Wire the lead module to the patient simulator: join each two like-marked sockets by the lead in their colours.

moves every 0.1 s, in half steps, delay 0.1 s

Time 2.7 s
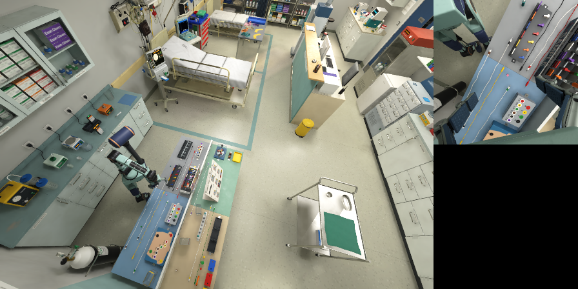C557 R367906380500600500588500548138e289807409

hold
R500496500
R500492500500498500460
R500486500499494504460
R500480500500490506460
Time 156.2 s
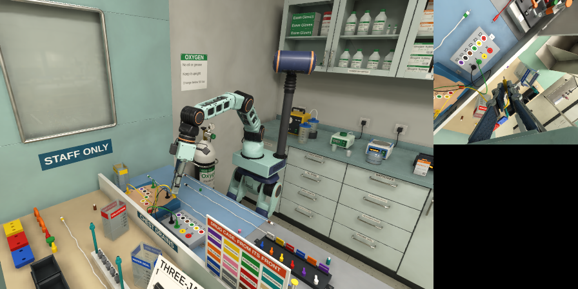C521 R464622447473593474536485408010e534548536

R519580549497484531500
R528584551499486531500
R537582545498486529500
R540582540500486527500
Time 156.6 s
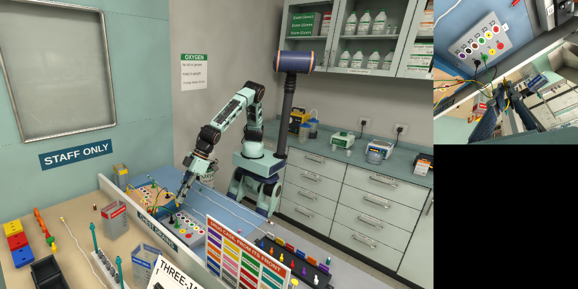C521 R469637457457585469548492413010e545540541

R532580532499490523500
R521578520500494516500
R508576508500496510500
R497570503
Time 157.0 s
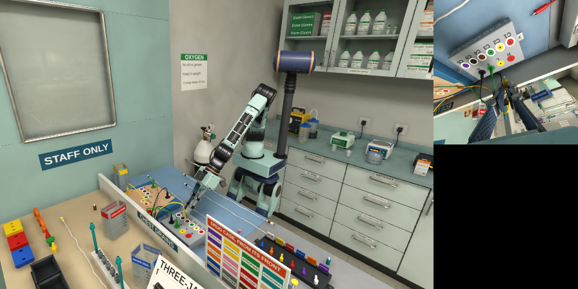C521 R475655463447577464555499416010e558542536

R491558498500498502500
R490542494
R492526494500500500500
R495514497
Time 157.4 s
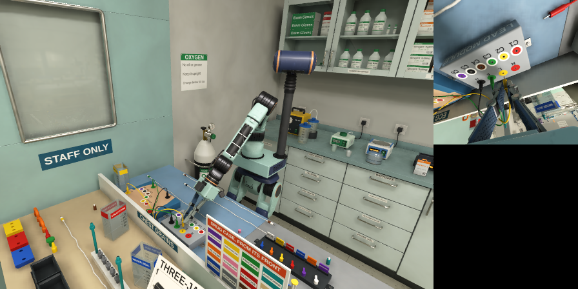C521 R473666462446576464556500417010e558552527

R498504498
hold
hold
R500504502498500502500
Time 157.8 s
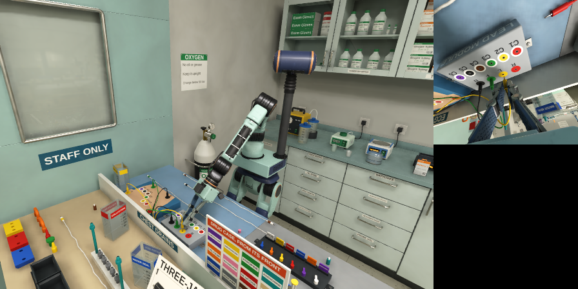C521 R472667461446576464556500417010e558552527

R501508504
R500510502498500502500
R500510500
R500512500
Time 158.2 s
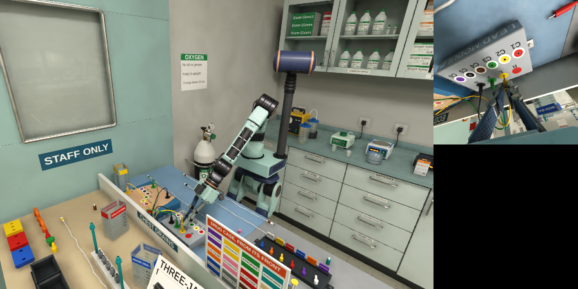C521 R472669462445575463556500417010e559554526

R500510500
R500508500
hold
hold
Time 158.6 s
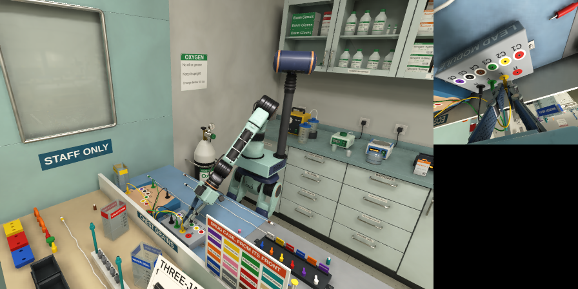C521 R472670462445575463556500417010e559555525

hold
R500510500
R500520500
R500530500
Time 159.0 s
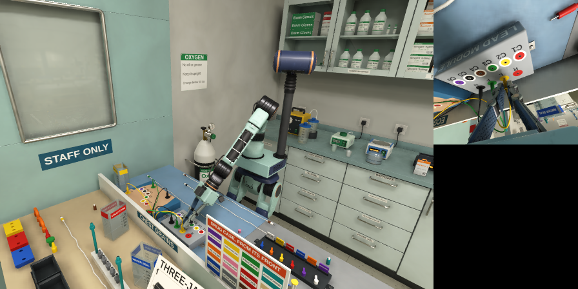C521 R472671462445575463556500417010e559555525

R500538500
hold
hold
R502520500
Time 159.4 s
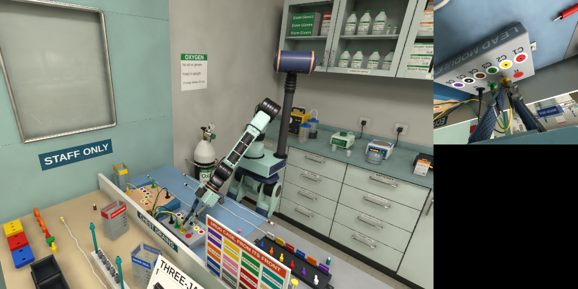C521 R472672462444573462556499417010e561558523

R500510500
R500502500
R500496500
R500494500
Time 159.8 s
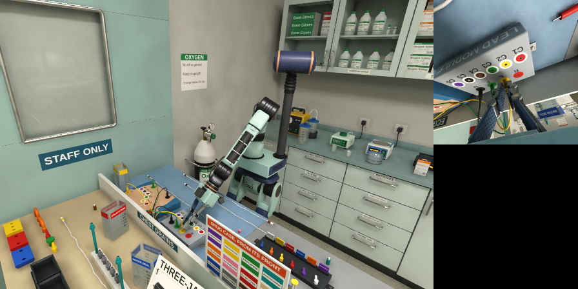C521 R472672462445575463556500417010e560557524

hold
hold
R502496502498500500510
R502496502498500500509
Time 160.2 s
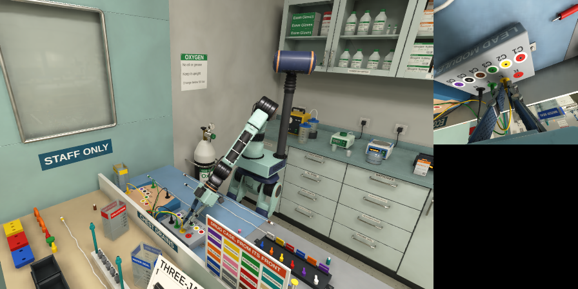C521 R472672462445575463556500417010e559556524

hold
R500500500
hold
hold
hold
